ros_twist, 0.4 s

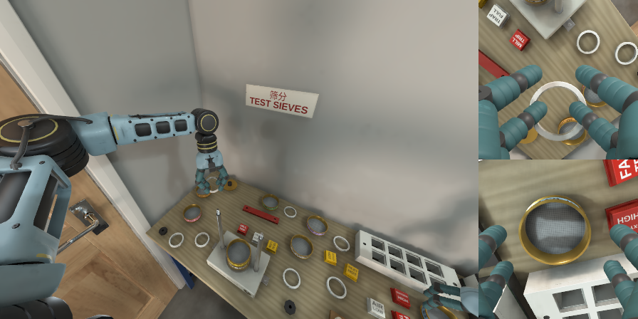R 360 -512 72, 0 -1 -100, 51 86 0, 86, tips 19 -51 131, 19 51 131, -19 51 131, -19 -51 131. L 480 204 258, -18 -10 -98, -50 86 1, 27, tips 19 22 131, 19 -21 131, -19 -18 130, -19 18 130. Base. Camera 137 21 662, 77 20 -61, 25 -97 0

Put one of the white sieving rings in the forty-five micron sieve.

right_twist: {linear: {x: 0.000, y: 0.000, z: 0.000}, angular: {x: 0.00, y: 0.00, z: 0.00}}
right_gripper: {position: 0.087}
right_thumb: {thumb_x: 0.000, thumb_y: 0.000, thumb_z: 0.000}
right_index: {index_x: 0.000, index_y: 0.000, index_z: 0.000}
right_middle: {middle_x: 0.000, middle_y: 0.000, middle_z: 0.000}
right_ring: {ring_x: 0.000, ring_y: 0.000, ring_z: 0.000}
left_twist: {linear: {x: -0.067, y: -0.061, z: 0.112}, angular: {x: -0.05, y: 0.16, z: -0.69}}
left_gripper: {position: 0.027}
left_thumb: {thumb_x: 0.000, thumb_y: 0.000, thumb_z: 0.000}
left_index: {index_x: 0.000, index_y: 0.000, index_z: 0.000}
left_middle: {middle_x: 0.000, middle_y: -0.008, middle_z: 0.000}
left_ring: {ring_x: 0.000, ring_y: 0.007, ring_z: -0.001}
cmd_vel: {linear: {x: 0.000, y: 0.000}, angular: {z: 0.000}}
